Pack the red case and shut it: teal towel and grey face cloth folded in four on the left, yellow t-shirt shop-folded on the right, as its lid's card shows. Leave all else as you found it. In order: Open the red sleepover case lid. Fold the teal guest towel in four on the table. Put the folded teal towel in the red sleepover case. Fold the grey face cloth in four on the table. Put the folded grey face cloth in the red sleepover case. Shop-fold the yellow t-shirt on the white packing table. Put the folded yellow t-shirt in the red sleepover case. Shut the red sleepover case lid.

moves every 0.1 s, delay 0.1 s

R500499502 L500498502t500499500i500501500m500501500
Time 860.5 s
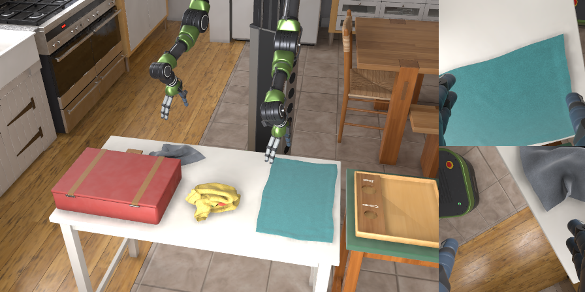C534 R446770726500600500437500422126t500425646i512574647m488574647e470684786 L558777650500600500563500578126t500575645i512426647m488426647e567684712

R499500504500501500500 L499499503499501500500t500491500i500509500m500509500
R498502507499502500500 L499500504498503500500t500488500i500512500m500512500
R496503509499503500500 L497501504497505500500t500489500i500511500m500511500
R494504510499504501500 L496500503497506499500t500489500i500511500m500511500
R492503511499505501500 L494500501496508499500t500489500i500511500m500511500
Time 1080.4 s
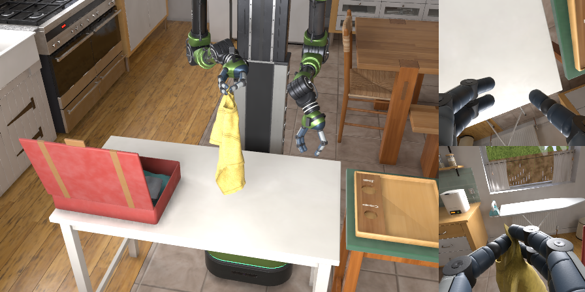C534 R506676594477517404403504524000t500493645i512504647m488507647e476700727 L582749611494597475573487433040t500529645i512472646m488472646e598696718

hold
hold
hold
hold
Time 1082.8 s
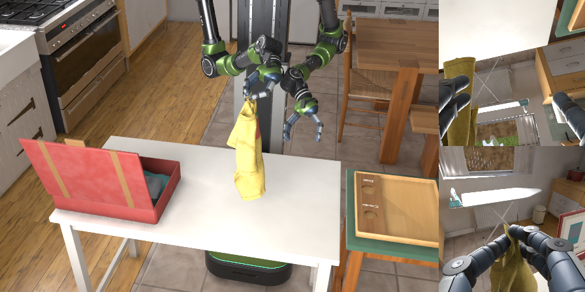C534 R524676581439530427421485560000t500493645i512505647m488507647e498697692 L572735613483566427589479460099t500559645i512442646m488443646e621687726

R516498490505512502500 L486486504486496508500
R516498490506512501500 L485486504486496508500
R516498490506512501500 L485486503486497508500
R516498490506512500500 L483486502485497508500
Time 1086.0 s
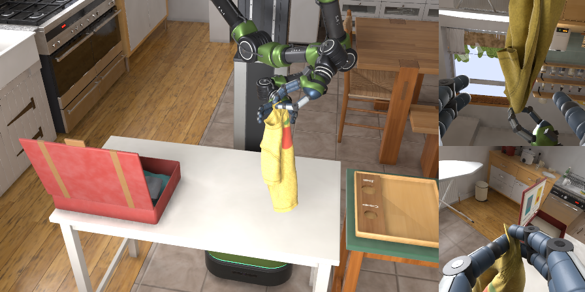C534 R544676568411541480464466587000t500493645i512505647m488507647e531665658 L548716612477500403597500477099t500559645i512442646m488443646e622694700

hold
hold
hold
hold
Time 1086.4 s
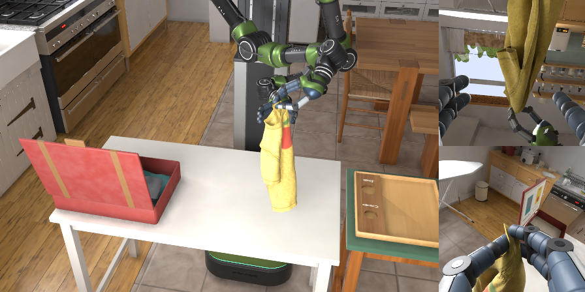C534 R544676568411541480464466587000t500493645i512505647m488507647e531665658 L548716612477500403597500477099t500559645i512442646m488443646e622694700

hold
hold
hold
hold
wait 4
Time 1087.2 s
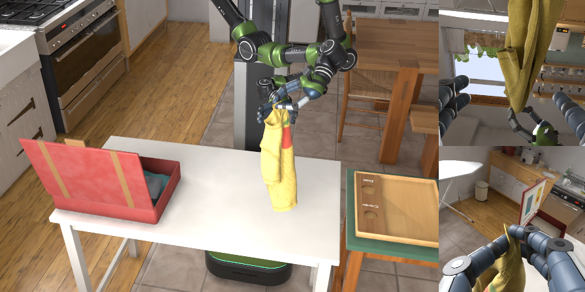C534 R544676568411541480464466587000t500493645i512505647m488507647e531665658 L548716612477500403597500477099t500559645i512442646m488443646e622694700

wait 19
L498497500500498500500t500495500i500506500m500506500
L496494498499495500500t500488500i500513500m500513500
L494488494499490500500t500488500i500513500m500513500
L491484491499486500500t500488500i500511500m500511500
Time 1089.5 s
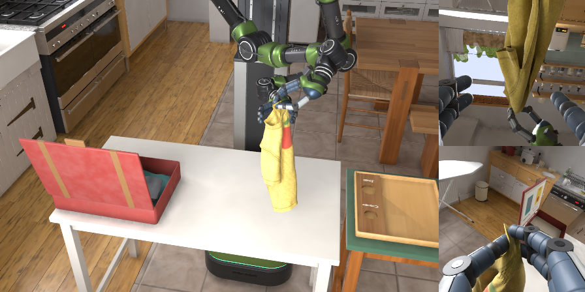C534 R544676568411541480464466587000t500493645i512505647m488507647e531665658 L548715612479500402598500479089t500554645i512448646m488448646e621695700

L490481487499483500500t500492500
L489479484499481500500t500497500i500503500m500503500
L490478482498482500500t500492499i500507500m500507500
L490478480498483500500t500499500i500501500m500501500
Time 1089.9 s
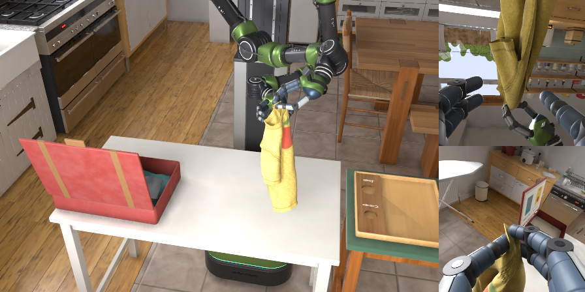C534 R544676568411541480464466587000t500493645i512505647m488507647e530665658 L546710608494498400600500494067t500543645i512458646m488458646e611698697

L491480478498485500500t500501500
L492481477499488500500
L493483475499492500500
L494485475500495500500m500499500
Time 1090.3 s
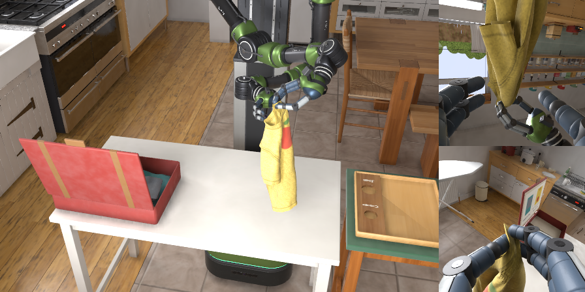C534 R544676568411541480464466587000t500493645i512505647m488507647e531665658 L544704601511497401599500511065t500542645i512460646m488460646e598701692

L497488474
L500490475500499500500
L503493479
L503494484
